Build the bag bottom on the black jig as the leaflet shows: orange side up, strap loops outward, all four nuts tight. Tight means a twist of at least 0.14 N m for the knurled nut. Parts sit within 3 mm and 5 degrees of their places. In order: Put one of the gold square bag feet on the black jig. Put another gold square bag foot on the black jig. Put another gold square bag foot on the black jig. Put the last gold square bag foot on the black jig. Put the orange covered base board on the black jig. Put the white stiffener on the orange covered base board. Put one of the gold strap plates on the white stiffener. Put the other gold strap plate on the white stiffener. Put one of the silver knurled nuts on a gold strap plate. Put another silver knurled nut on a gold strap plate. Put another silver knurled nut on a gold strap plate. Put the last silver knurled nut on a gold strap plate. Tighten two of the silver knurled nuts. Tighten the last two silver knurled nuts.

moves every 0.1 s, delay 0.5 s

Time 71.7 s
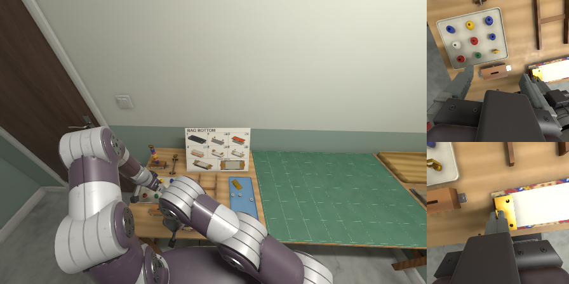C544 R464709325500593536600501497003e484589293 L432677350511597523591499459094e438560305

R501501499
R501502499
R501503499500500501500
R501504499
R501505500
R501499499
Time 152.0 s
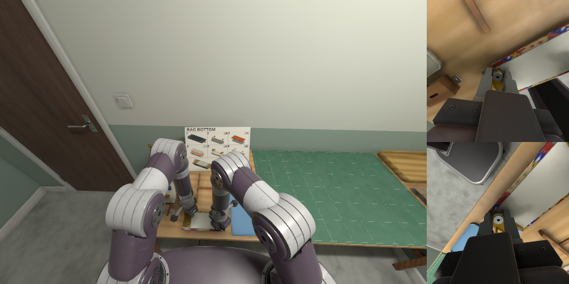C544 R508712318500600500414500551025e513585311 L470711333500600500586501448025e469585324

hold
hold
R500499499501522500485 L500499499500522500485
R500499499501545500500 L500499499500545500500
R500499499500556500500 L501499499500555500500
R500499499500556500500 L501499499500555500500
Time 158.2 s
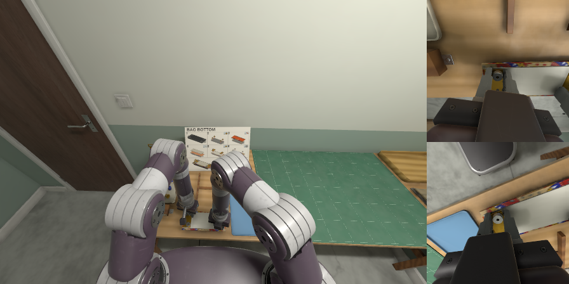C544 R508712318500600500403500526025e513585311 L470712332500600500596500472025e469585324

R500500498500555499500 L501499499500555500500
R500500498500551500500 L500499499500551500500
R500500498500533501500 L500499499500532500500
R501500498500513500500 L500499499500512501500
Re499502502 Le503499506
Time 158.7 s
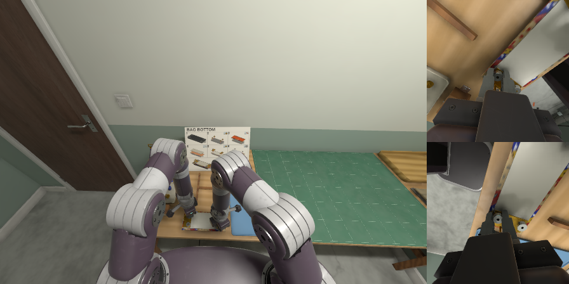C544 R508712318499600500470500596018e513585311 L470712332500600500529500404018e469585325

hold
hold
L501499499500500500500
hold
hold
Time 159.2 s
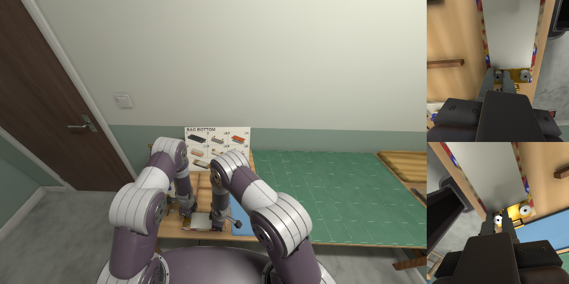C544 R508712318499600500530500595018e513585312 L470712332500600500471500404018e469585326

R501500498500477500510 L500499499501478500510
R501500498500455500507 L500499499501455500507
R501499499500445500500 L500499499500445500500
R500499500500444500500 L500499499500445500500
R500499500500444500500 L500499499500445500500
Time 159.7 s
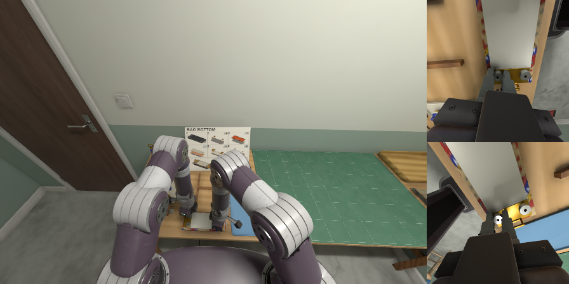C544 R508712318500600500529500596018e513585311 L470712332499600500471500404018e470585327

R500499500500445501500 L500499499501445500500
R500499499500446501500 L500499499501445500500
R501500499500449500500 L500499499500449500500
R501499499501467500500 L501499499500468500500
R500499500 L501499499500488500500
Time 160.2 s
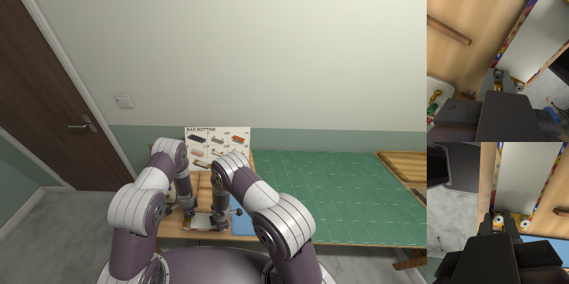C544 R508712318500600500450500586025e513585311 L470712332500600500550500413024e469585324

hold
hold
R500499499500523500485 L500500499500523500485
R500499499500545500500 L500500499500545500500
R500500499500555500500 L500499499500555500500
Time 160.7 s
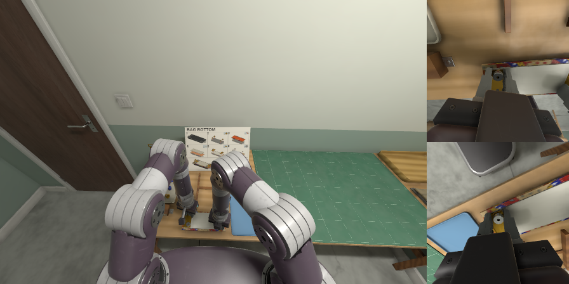C544 R508712318500600500403500524025e514585310 L470712332500600500597500475025e469585324

R500500498500556500500 L500499499500556500500
R500500498500556500500 L500499499500555500500
R500499498500555500500 L500499499500555500500
R500499498500555500500 L500499499500555500500
R501499498500551500500 L500499499500551500500
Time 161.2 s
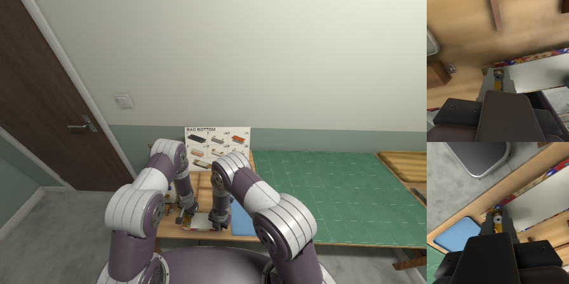C544 R508712318500600500421500561018e513585310 L470712332500600500579500438018e469585324

R501499498500532500500 L500499499500532500500
R501500498499512500500 L500499499500512501500
Re494500510
hold
hold
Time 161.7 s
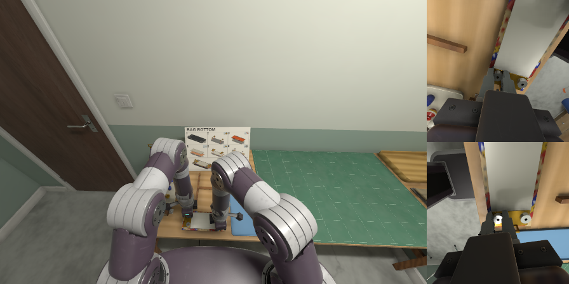C544 R508712318500600500510500599018e513585310 L470712332500600500490500401018e469585325

hold
R501499498500477500510 L500499499501477501510
R501499498500455500507 L500499499501455501507
R501500499500445500500 L500499499501445501500
R501500499500444500500 L501500499500445500500
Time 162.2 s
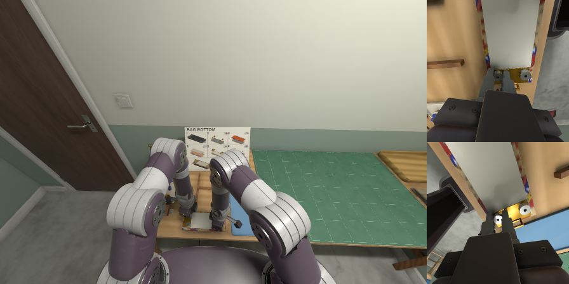C544 R508712318499600500529500596018e512585312 L470712332500600499471499404018e469585324

R501499499500444501500 L501500499500445500500
R500499499501445501500 L500499498500445500500
R500499500501445500500 L500499499501445500500
R500499500500449500500 L500499499501448500500
R500499499500468500500 L500499499500467500500
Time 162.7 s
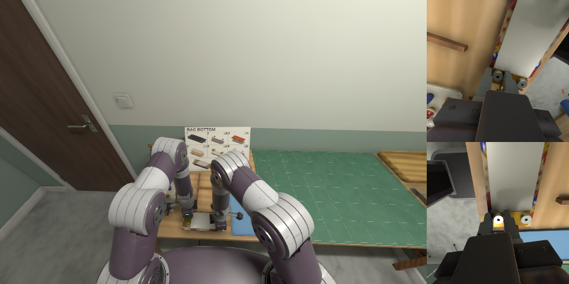C544 R508712318500600500469500595025e513585311 L470711332499600500531501405025e469585324

R501500499500488500500
hold
hold
R500499499
hold
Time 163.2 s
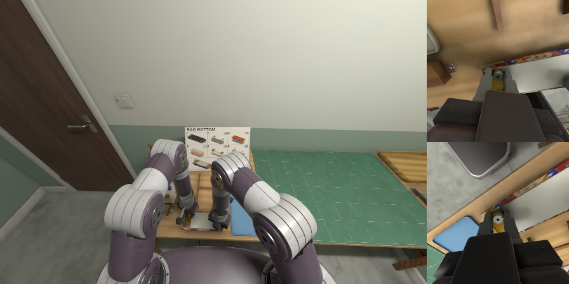C544 R508712318500600500404500529025e513585311 L470712332499600500596501471025e469585324

R500500499500512500485 L500500499500512500485
R500500499500533500500 L501500499500533500500
R500499499500549500500 L501499499500549500500
R500499499500555500500 L500499499500555500500
R501499499500556500500 L500499499500556500500
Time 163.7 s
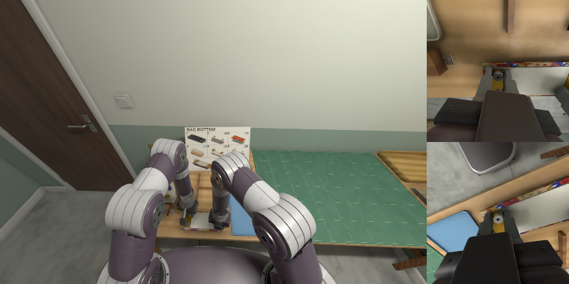C544 R508712318500600500403500525025e513585311 L470711333499600500597501475025e469585324

R501499498500556500500 L500499499500555500500
R500499498500555499500 L500499499500555500500
R500499498500554499500 L500499499500555500500
R500499498500543500500 L500499499500543500500
R501499498500522500500 L500499499500521500500
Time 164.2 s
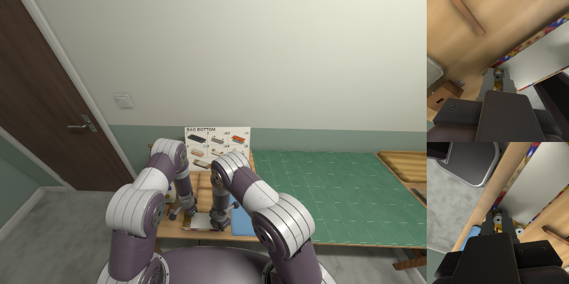C544 R508712318499600500452500588018e513585311 L470712332500600500548500412018e469585324

hold
hold
R500500498500477500510 L500499499500478501510
R501500498500454500507 L500499499501455501507
R501499498500444500500 L500500498501445501500
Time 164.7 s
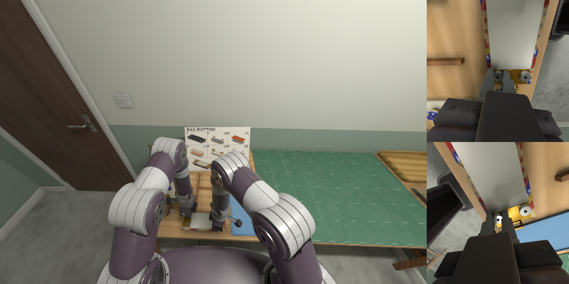C544 R508712318500600500529500596018e513585311 L470712332500600500472500404018e469585325

R501499499500444501500 L500500498500445500500
R500499499500444501500 L500499498500445500500
R500499499500445500500 L500499499500445500500
R500499499500445500500 L501499500501445500500
R500499500500448500500 L501499499501449500500
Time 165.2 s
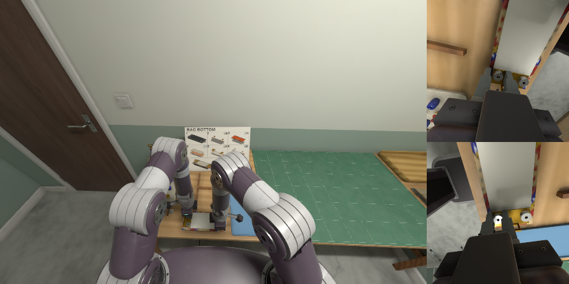C544 R508712318500600500478500598019e513585310 L470712332499600500522501402025e469585325

R501500499501467500500 L500499498500468500500
R501500499 L500499499500488500500
R500499499500499501500
hold
hold
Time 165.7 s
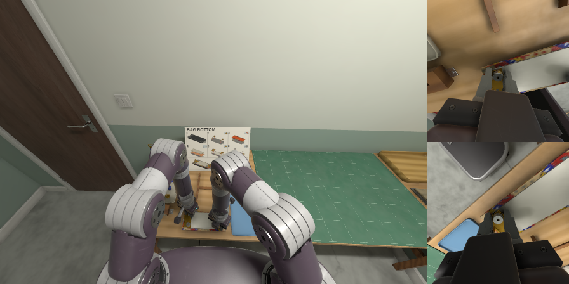C544 R508712318500600499406500534025e513585311 L470712332499600500594501465025e469585323

R501499499500523500485 L500499499500523500485
R501499499500546499500 L501499499500545500500
R500499499500556499500 L501499499500555500500
R500500499500556500500 L500500499499556500500
R500500499500555500500 L500500499499556500500
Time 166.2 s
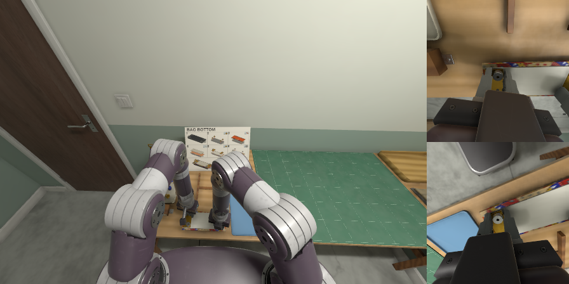C544 R508712318499600500403499524025e513585311 L470712332500600500597501475025e469585323

R500500498500555500500 L500500499500555500500
R500500498500555499500 L500500499500554500500
R500500498500552500500 L500500499500551500500
R500500498500533500500 L500500499500533500500
hold
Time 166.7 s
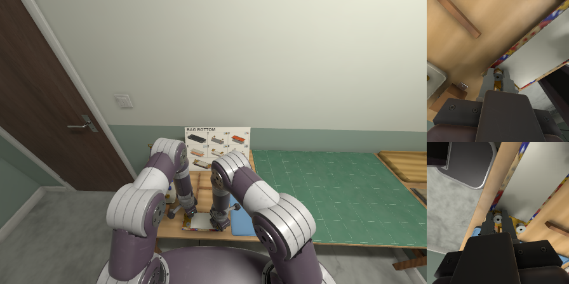C544 R508712318499600500461500592018e513585311 L470711332500600499538500408018e469585325

hold
hold
R500500498500477501510 L500500499500477500510
R501500498500454501507 L500500499500455501507
R501500498500444500500 L500499499501445500500
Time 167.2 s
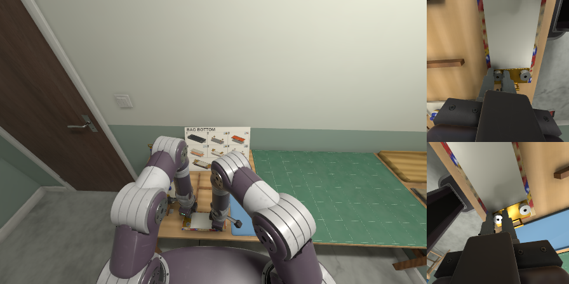C544 R508712318500600500530500595018e513585310 L470712332500600500471500404018e469585326

R501499499500444500500 L500499499501444500500
R500499499500444500500 L500499499500444500500
R501500499500444500500 L500499499500444500500
R500499500500445501500 L501499499500445500500
R500499500500449501500 L501499499501449500500
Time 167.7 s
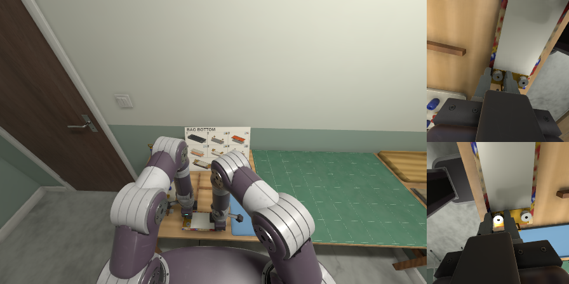C544 R508712318500600500479500598025e513585310 L470712332499600500521500402025e469585325

R500499499500467500500 L500499499500468500500
R500499499501487500500 L500499499500488500500
hold
hold
hold
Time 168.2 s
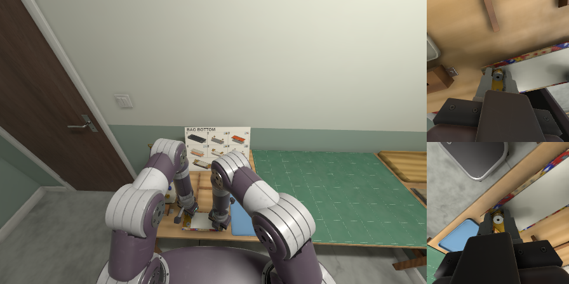C544 R508712318499600499406500535025e513585311 L470712332500600500594501465025e469585323

R501500499500523500485 L500499499500523500485
R501500499500546500500 L500500499500546500500
R500499499500556500500 L500500499500556500500
R500499499500556500500 L500500499500556500500
R500499499500556500500 L500500499500555500500
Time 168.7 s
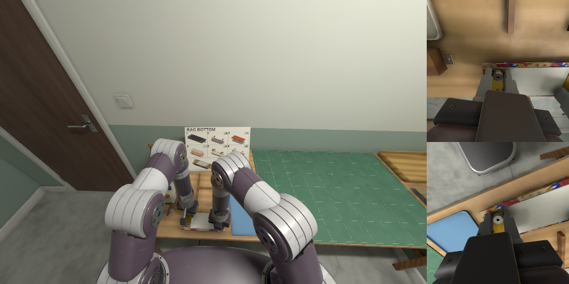C544 R508712318500600500403500524025e513585310 L470712332500600500597500476025e469585324

R500499498500556500500 L500500499500555500500
R500499498500555500500 L500500499500555500500
R500499498500551500500 L500499499500552500500
R500499498499533500500 L500499499500533501500
Re496499506 L500499499500512501500e504500510
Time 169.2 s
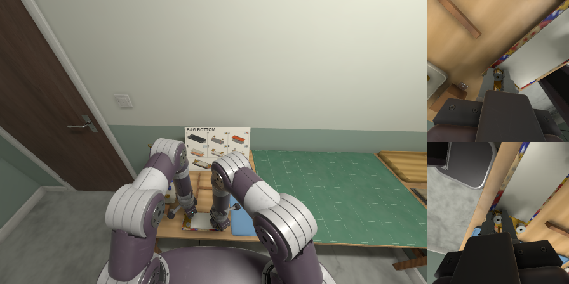C544 R508712318499600500461500592018e513585310 L470711332500600500539500408019e469585324

hold
L500500499
hold
hold
R501500498500477500510 L500499499500478500510
